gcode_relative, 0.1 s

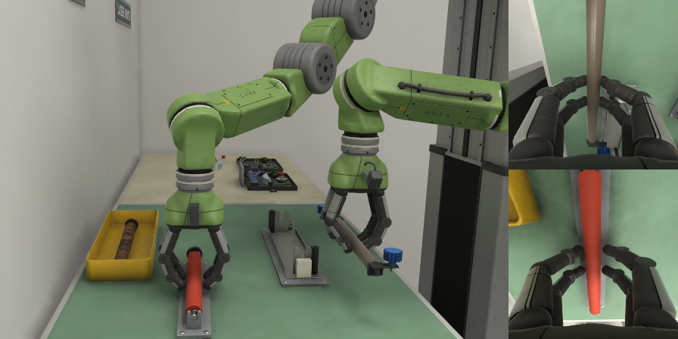R 482 144 29, 0 0 -100, -100 8 0, 28, tips 19 -22 147, 18 22 146, -18 21 146, -18 -21 146. L 220 167 88, 0 0 -100, 100 -8 0, 12, tips 18 14 145, 18 -14 145, -18 -14 145, -18 14 145. Base. Camera 543 993 377, -18 -96 -19, -98 18 2

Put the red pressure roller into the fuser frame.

T1 G91 G1 X0.0 Y0.0 Z0.0 A0.0 B0.0 C0.0 S21.2
T1 M100 (thumb) 0.0 3.7 -0.1
T1 M100 (index) 0.0 -5.0 -0.1
T1 M100 (middle) 0.0 -6.3 -0.2
T1 M100 (ring) 0.0 4.2 -0.1
T2 G91 G1 X0.0 Y0.0 Z0.0 A0.0 B0.0 C0.0 S0.0
